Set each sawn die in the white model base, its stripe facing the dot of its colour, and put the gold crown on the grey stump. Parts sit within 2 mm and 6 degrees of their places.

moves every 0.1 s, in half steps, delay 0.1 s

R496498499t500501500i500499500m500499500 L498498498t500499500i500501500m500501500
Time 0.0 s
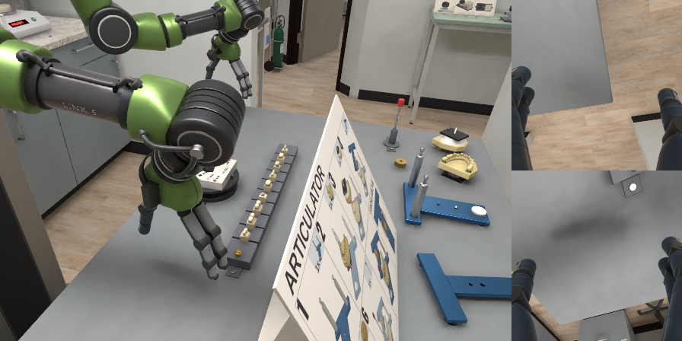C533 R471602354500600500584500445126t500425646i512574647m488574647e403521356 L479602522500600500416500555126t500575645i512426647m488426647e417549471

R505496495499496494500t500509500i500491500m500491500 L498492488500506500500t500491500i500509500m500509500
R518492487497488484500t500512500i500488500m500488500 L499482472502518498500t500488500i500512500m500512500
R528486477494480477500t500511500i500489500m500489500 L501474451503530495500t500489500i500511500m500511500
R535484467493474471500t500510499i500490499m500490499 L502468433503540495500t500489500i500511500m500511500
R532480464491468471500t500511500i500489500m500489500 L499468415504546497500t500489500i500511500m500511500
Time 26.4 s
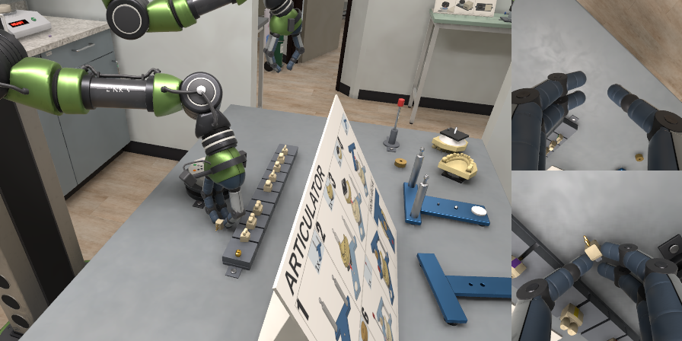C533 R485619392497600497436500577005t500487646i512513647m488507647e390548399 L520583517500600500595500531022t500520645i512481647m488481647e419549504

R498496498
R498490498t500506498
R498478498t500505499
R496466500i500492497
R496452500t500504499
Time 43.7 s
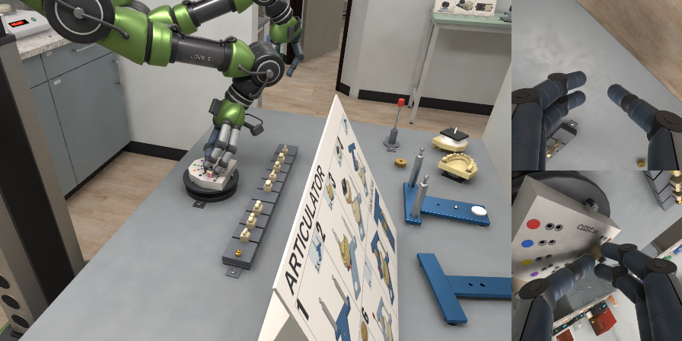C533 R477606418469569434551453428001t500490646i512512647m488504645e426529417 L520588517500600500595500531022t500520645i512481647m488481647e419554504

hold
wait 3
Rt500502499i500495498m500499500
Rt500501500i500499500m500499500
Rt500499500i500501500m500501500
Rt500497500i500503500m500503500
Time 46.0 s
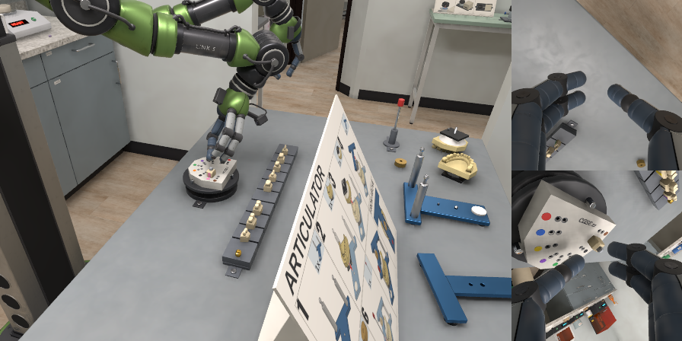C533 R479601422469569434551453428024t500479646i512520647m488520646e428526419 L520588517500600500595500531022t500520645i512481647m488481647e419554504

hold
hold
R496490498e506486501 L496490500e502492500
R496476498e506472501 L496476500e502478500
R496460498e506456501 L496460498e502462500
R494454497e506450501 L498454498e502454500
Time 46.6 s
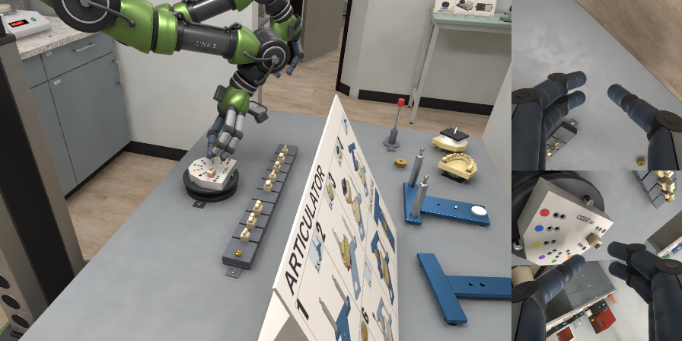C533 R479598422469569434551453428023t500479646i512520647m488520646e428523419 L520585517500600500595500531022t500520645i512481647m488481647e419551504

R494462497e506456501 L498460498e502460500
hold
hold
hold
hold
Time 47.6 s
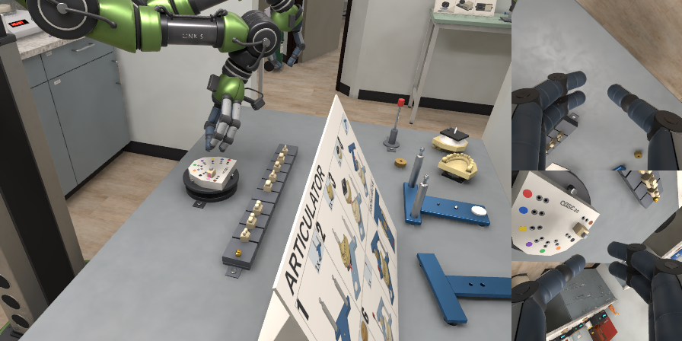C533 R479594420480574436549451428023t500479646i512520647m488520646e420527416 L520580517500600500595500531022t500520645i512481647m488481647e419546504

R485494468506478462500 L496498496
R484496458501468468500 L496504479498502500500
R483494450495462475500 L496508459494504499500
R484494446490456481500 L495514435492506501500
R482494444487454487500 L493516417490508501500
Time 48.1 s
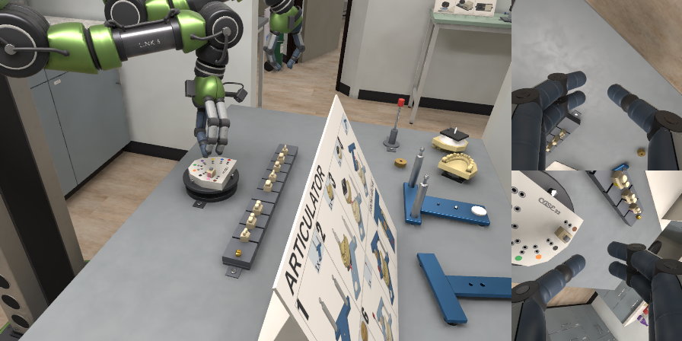C533 R477593413509577437550442436023t500479646i512520647m488520646e400541409 L519581513500600498595501530022t500520645i512481647m488481647e419546503

R484496444485454492500 L493518403488508503500
R484496444482454496500 L493520397486508502500
R484496444480454498500 L493520395486508502500
R484496444480454498500 L493520395486510502500
R486496442480454498500 L491522394486510502500
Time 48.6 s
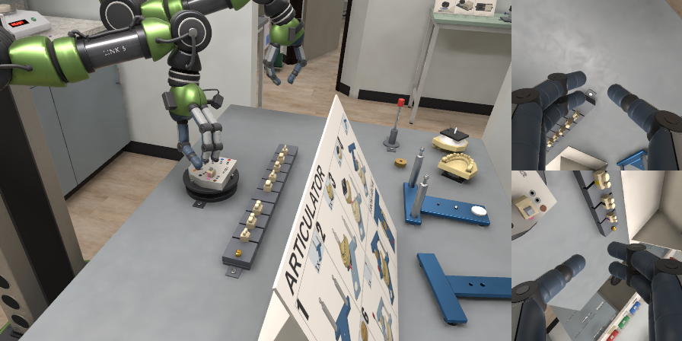C533 R475592401534570437564433461023t500479646i512520647m488520646e386546404 L519585494498599490597505525022t500520645i512481647m488481647e418547500

R486494442480456500500 L491522394486510502500
R486494442479456504500 L491522394485508504500
R486494440479456508500 L493522395485508504500
R489494438481456512500 L493524395485508504500
R489494436484456516500 L493526397485510504500
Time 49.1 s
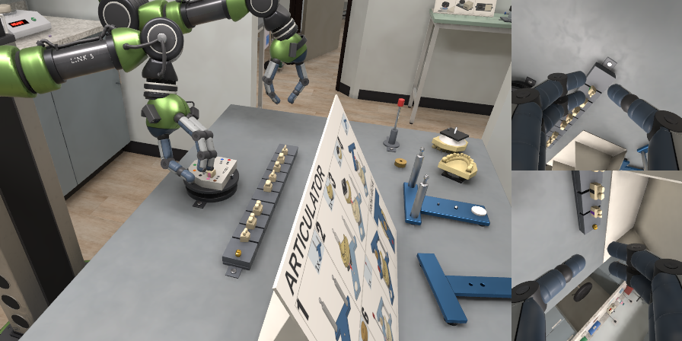C533 R473591390552562442573432492023t500479646i512520647m488520646e374549399 L518590472494598481598510518022t500520645i512481647m488481647e419546497

R487492436490458521500 L493528397485510504500
R489490438493460525500 L493530399486510502500
R489490438495462530500 L493534403486508502500
R490490441497464532500 L493538413488508503500
R492490441500464534500 L494538427490506503500
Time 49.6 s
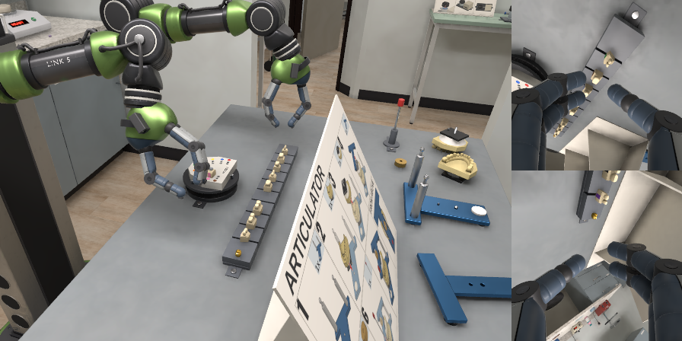C533 R471589377557568454581445518023t500479646i512520647m488520646e369550397 L517597452490595472599514510022t500520645i512481647m488481647e422545492

R492490443504466535500 L494536443492506503500
R494490445506464533500 L496534463
R491490451507464527500 L497530475
R492492465506474519500 L497520488
hold
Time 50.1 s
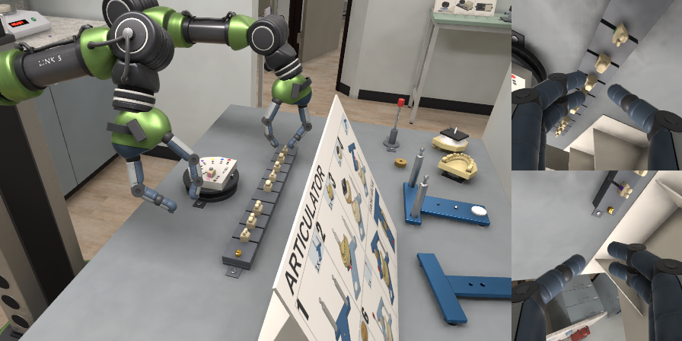C533 R470588366550581470584462538023t500479646i512520647m488520646e372550395 L516604442487594468599516506022t500520645i512481647m488481647e425544489

R497496494
L498500502
hold
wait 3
R500500502 L500498502
hold
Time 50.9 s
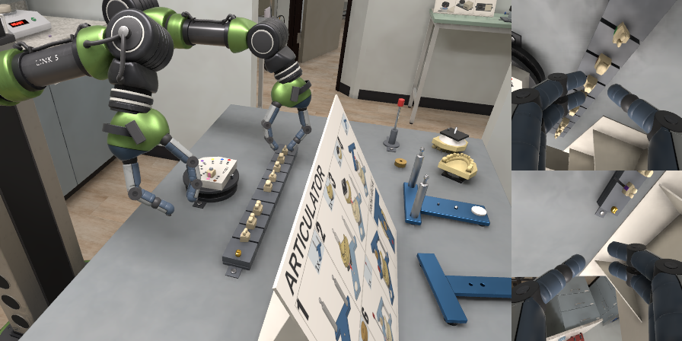C533 R470588365549583472584464541023t500479646i512520647m488520646e373549395 L516605441487594468599516506022t500520645i512481647m488481647e425544489

hold
hold
hold
L498516502
L498534502500498500500
L498544502
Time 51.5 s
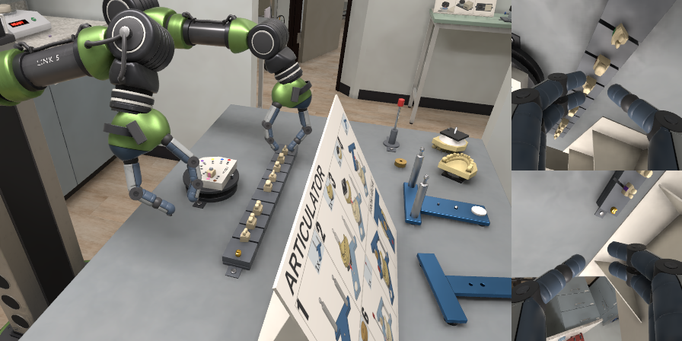C533 R470588365549583472584464541023t500479646i512520647m488520646e373549395 L516607442487594468599516506022t500520645i512481647m488481647e425543489

L498542502
L498532502
L498522502
L498512502
hold
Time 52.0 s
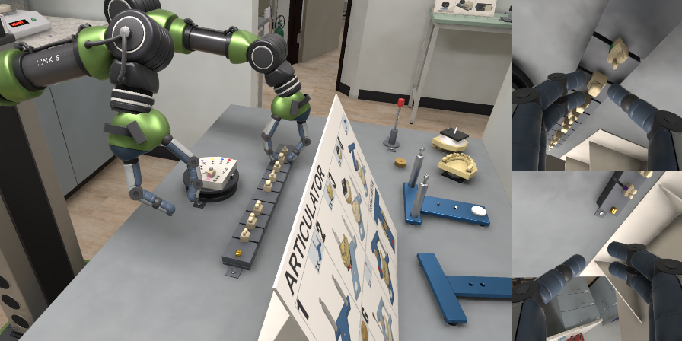C533 R470588365549583472584464541023t500479646i512520647m488520646e373549395 L516613442487594468598516507022t500520645i512481647m488481647e426543489

hold
Lt500498501i500505500m500504500
Lt500497501m500505500
Lt500496501i500505500m500505500
Lt500495500i500506500m500505500
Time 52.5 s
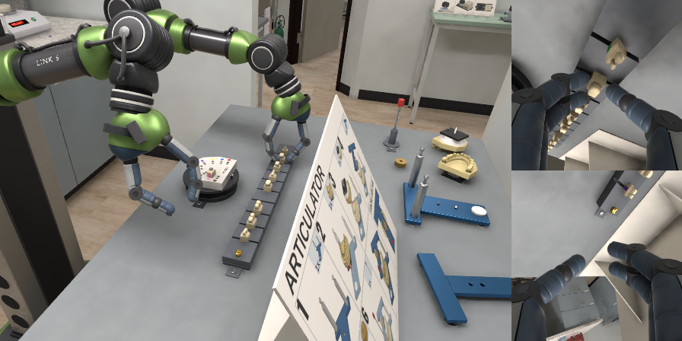C533 R470588365549583472584464541023t500479646i512520647m488520646e373549395 L517613442488594468599515507016t500517645i512484647m488484647e426543489

Lt500495500i500506500m500505500
Lt500497500i500506500m500505500
Lt500501500i500500499m500506500
Li500500499m500506500
Lt500499500i500503499m500503500
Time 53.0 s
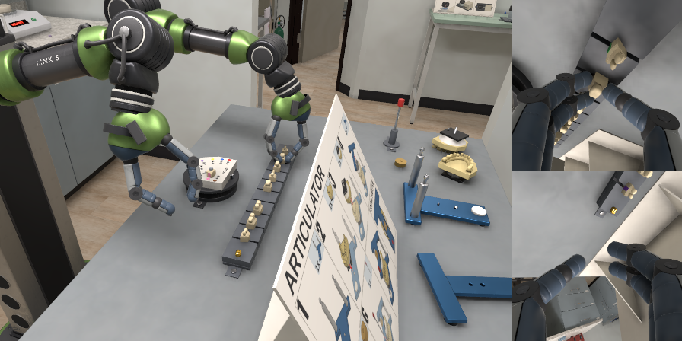C533 R470588365549583472584464541023t500479646i512520647m488520646e373549395 L517613442488594468599515507008t500515646i512487648m488491647e426543489

Lt500495499i500507499m500501499
R498498498500496500500 L496500502t500493498i500508498m500502498
R496496485502484502500 L496490500
R493494469503468506500 L494474499i500508497
R492490459505458511500 L492454497500494500500t500496498
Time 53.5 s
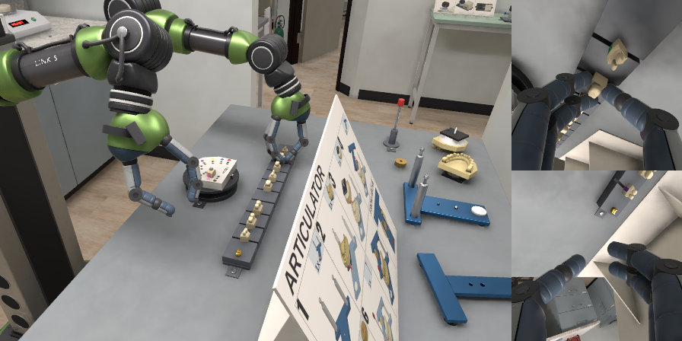C533 R470588363550584476581465546023t500479646i512520647m488520646e372550394 L516613442487594468598516507005t500513645i512487648m488495645e426543489

R493490455505454513500 L489442493500488500500t500497499i500507498m500499501
R493490457502452514500 L481442488500476500500i500506498
R494490459502452514500 L476446483500464500500
R494490461500452514500 L470454479500456502500i500507498
R496490463500454514500 L464462476500452502500
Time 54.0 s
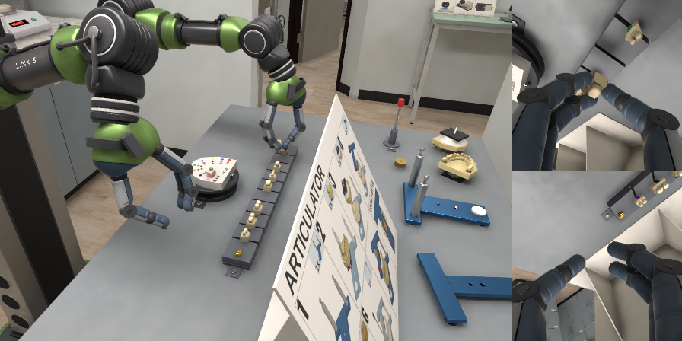C533 R469586355546589495565470570023t500479646i512520647m488520646e373549392 L513602439493594466596516524006t500514645i512487648m488494646e421545489

R496490465500454514500 L461466472500450500500
R496490467498454516500 L459472471500450500500
R495490471498452516500 L457476469500450500500
R495490475496452516500 L457480469500452502500
R496490477496452514500 L455484467500452502500
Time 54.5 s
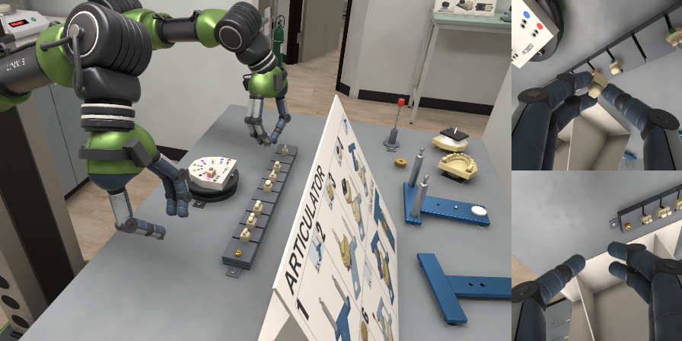C533 R468585349535593508541477588023t500479646i512520647m488520646e377549390 L505596433505594466582516555006t500514645i512487648m488494646e415547488

R498490480495452513500 L455486467500450500500
R498492482495454513500 L453488467500450500500
R498492484493454513500 L453490467500450500500
R499492488491454513500 L453494467500450502500
R499494490491452511500 L454494465500450502500
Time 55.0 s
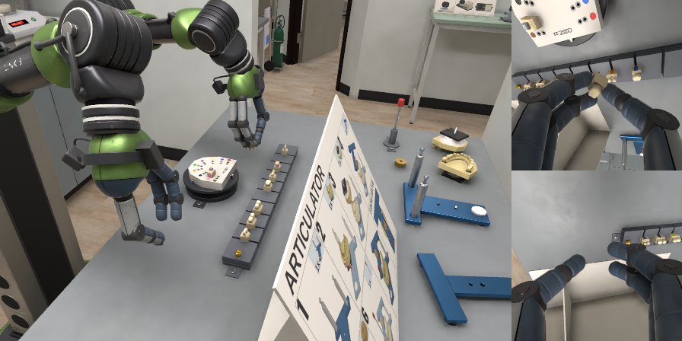C533 R468583346524596514515482597023t500479646i512520647m488520646e380548388 L498594427515594469561516578006t500514645i512487648m488494646e412547486

R499496494491452511500 L454496465500452502500
R498498498491452511500 L454498465500452500500
R500498500489452511500 L451502467500452500500
R502498502487452509500 L453504467500450500500
R500496502487454509500 L453510467500450502500
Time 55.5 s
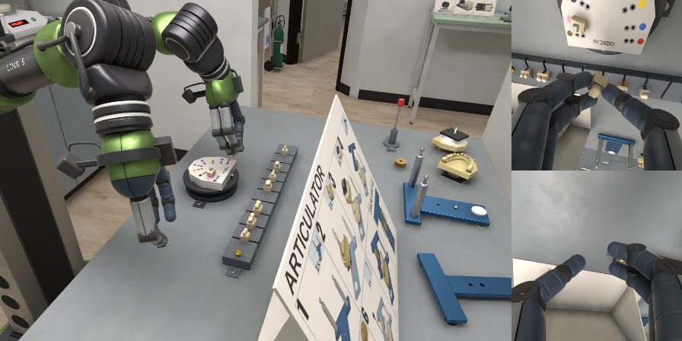C533 R468583344510599512480490597023t500479646i512520647m488520646e382547387 L488594419525594476527517595006t500514645i512487648m488494646e411546480

R500498504487454509500 L457516469498452502500
R500498504487454507500 L466524476498462502500
R500498504487452507500 L477528485500474502500
R500498504485452504500 L489522493500486500500
R500498504485454504500
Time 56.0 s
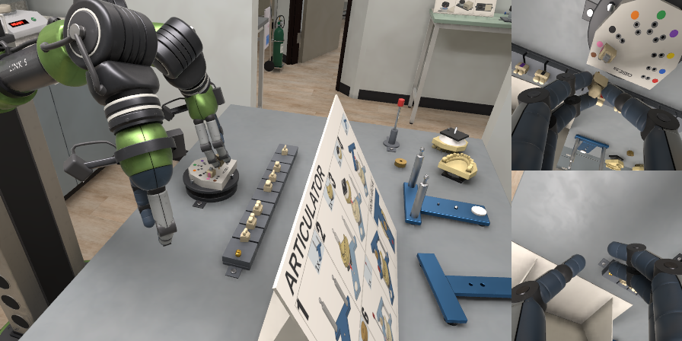C533 R468583344502600506453496588023t500479646i512520647m488520646e381548388 L482599414530594482504517598006t500514645i512487648m488494646e412545476

R498498504490468503500 L496504502
R498498502494482501500
hold
hold
hold
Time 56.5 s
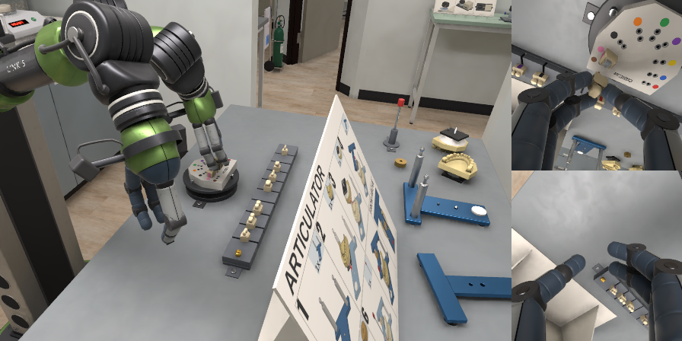C533 R468583344500600500438499578023t500479646i512520647m488520646e379548389 L482600414530594483502517598006t500514645i512487648m488494646e412544476

hold
L498500502498498502500
L496502504491494505500
L496506504489494505500
L497508506
L498510504
L500512502
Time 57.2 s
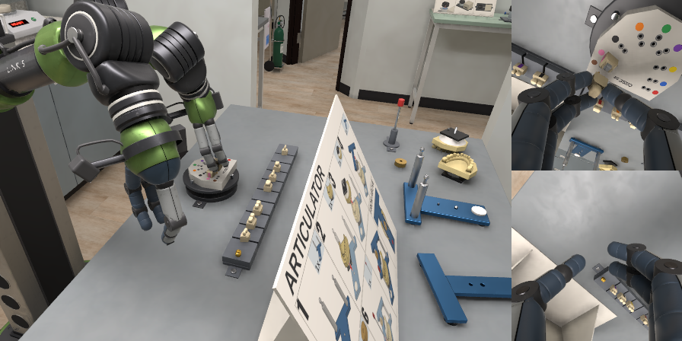C533 R468583344500600500438500578023t500479646i512520647m488520646e379548389 L481601414529594480499521598006t500514645i512487648m488494646e412545477

L498512502
L498512502
L498512502
L498512502
L498512502
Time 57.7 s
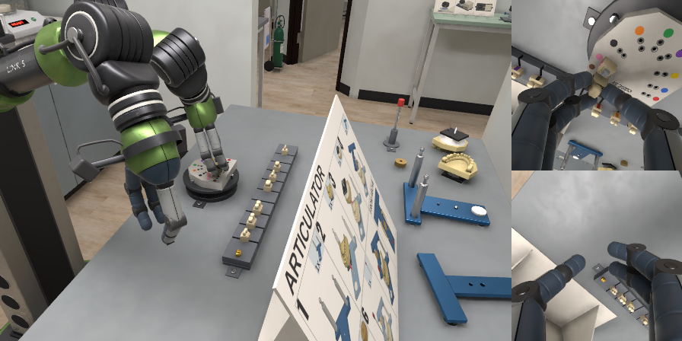C533 R468583344500600500438499578023t500479646i512520647m488520646e379548389 L481603415528594479499522598006t500514645i512487648m488494646e412545477

L498512502
L498510502
hold
hold
L500500502
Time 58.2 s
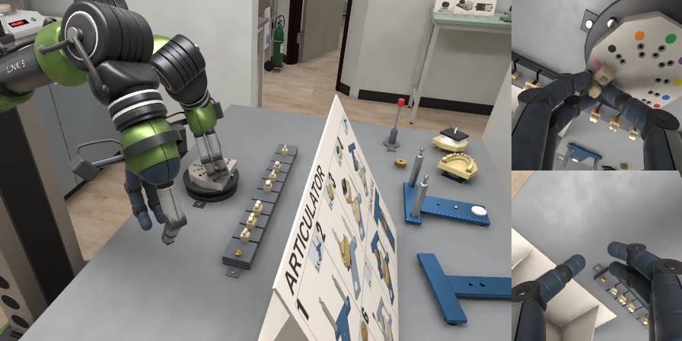C533 R468583344500600500438500578023t500479646i512520647m488520646e379548389 L481606415528594479499522598006t500514645i512487648m488494646e412545477

hold
hold
Lt500499500i500504499
Lt500501500i500501500
Lt500502500i500499500m500498500
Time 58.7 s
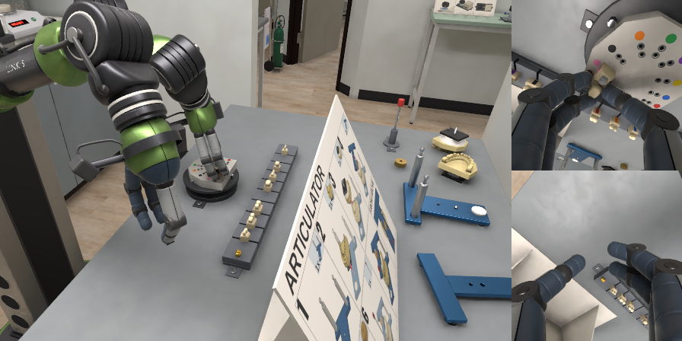C533 R468583344500600500438500578023t500479646i512520647m488520646e379548389 L481606415528594479499522598006t500514645i512487648m488494646e412545477

Lt500503500i500497500m500497500
Lt500505500i500496499m500495500
Lt500509500i500492498m500488500
Lt500510501i500494499
Lt500510501i500497499
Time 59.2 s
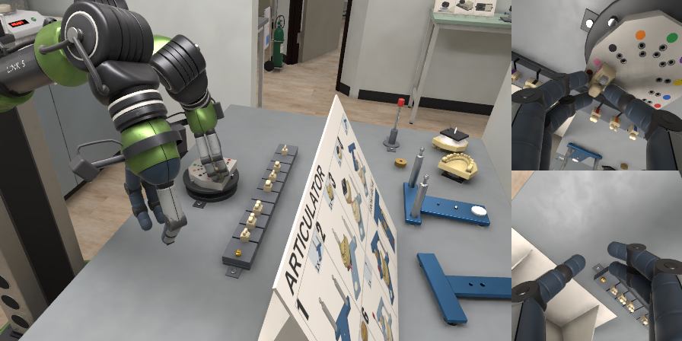C533 R468583344500600500438500578023t500479646i512520647m488520646e379548389 L481606414529594479499522598017t500518644i512481647m488487646e412545477

Lt500509501
Lt500508501
L500492504i500501500
L499476506t500506502
L505462511502506502500
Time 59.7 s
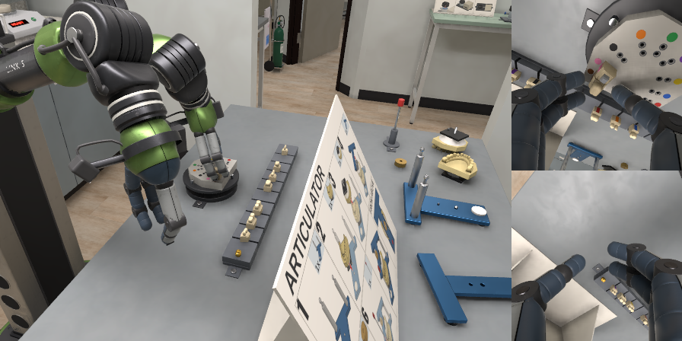C533 R468583344500600500438499578023t500479646i512520647m488520646e379548389 L481605414529594479499522598028t500526645i512480647m488481646e412545477

L514454518502518504500t500497501
L523458527504532504500t500493500
L531466534506542505500t500493499
L532476536508546505500
L536484538508548505500
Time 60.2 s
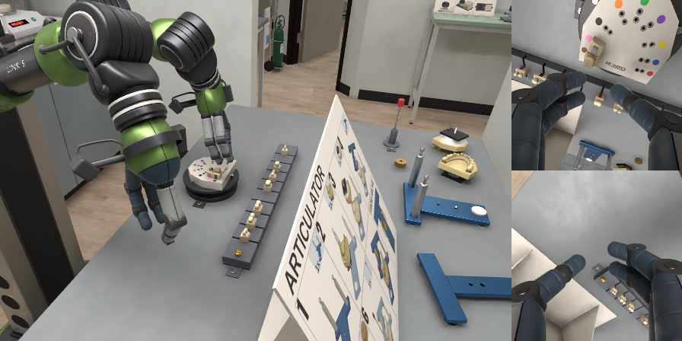C533 R468583344500600500438500578023t500479646i512520647m488520646e379548389 L485597418522595477515520597024t500522646i512480647m488481646e413545479

L536488538508550503500
L536490538508550503500
L536492538508550503500
L536494538508550503500
L536496538508550501500
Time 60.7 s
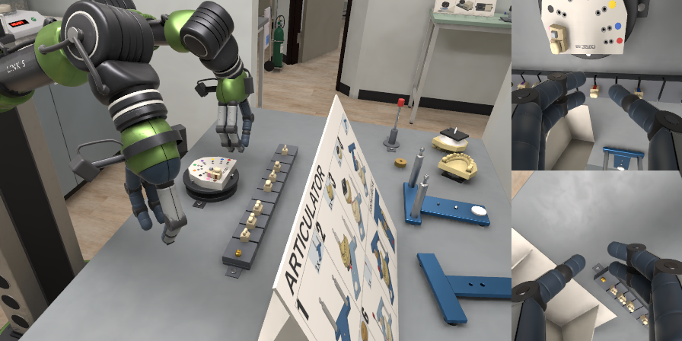C533 R468583344500600500438500578023t500479646i512520647m488520646e379548389 L493595426511597476547516587023t500521645i512480647m488481646e414545481

L536496540508550501500
L536498540508548499500
L536498538508548499500
L536500538510548499500
L536500538510550499500
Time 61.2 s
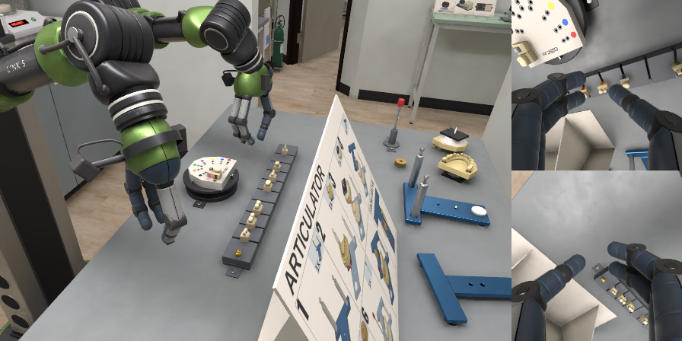C533 R468583344500600500438500578023t500479646i512520647m488520646e379548389 L500595433502598480574512567023t500521645i512480647m488481646e416546484

L536502538508550497500
L536502538508550497500
L536504538509550495500
L534504538509550495500
L534508538507550495500
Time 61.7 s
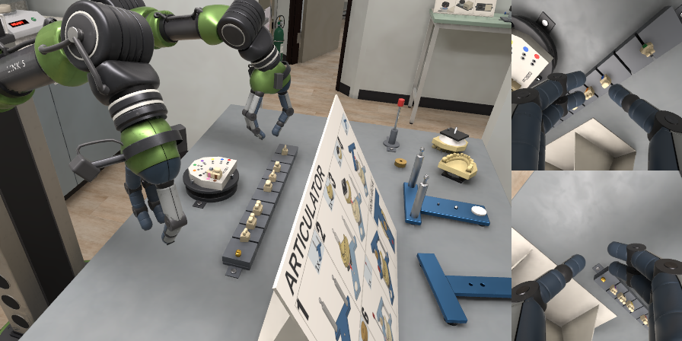C533 R468583344500600500438500578023t500479646i512520647m488520646e379548389 L507596441497599487592508538023t500521645i512480647m488481646e418545486

L534508536507550495500
L534510536507550495500
L534512536507550495500
L533518534507548493500
L529524533507548493500
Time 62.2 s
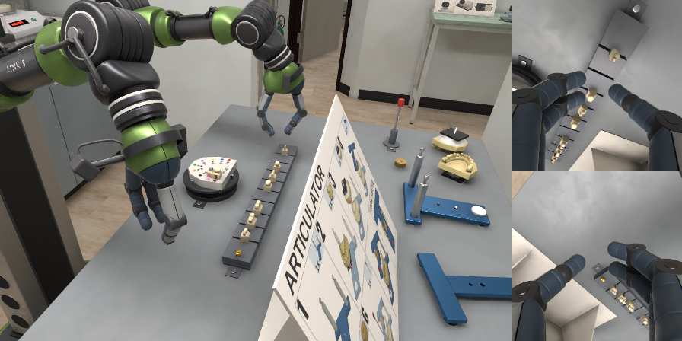C533 R468583344500600500438500578023t500479646i512520647m488520646e379548389 L515598448496600493600504504023t500521645i512480647m488481646e420545488

L523530527505544492500
R498498502 L516536520503536494500
L509532511500524496500
L503520506500514496500
L500508502500506498500
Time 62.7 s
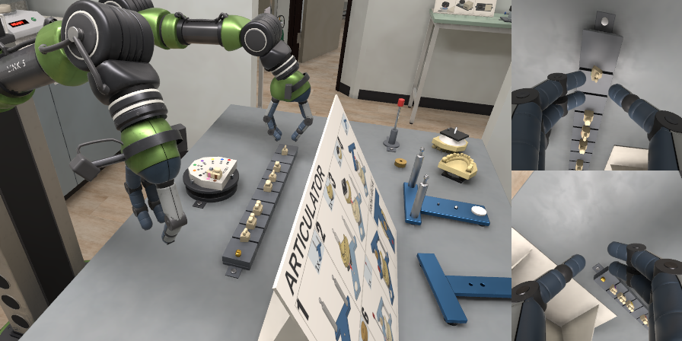C533 R468583345500600500438500578023t500479646i512520647m488520646e379548389 L519605452498600496598501478023t500521645i512480647m488481646e422545490

hold
hold
hold
L498516500
L496534500500502500500
L496542500
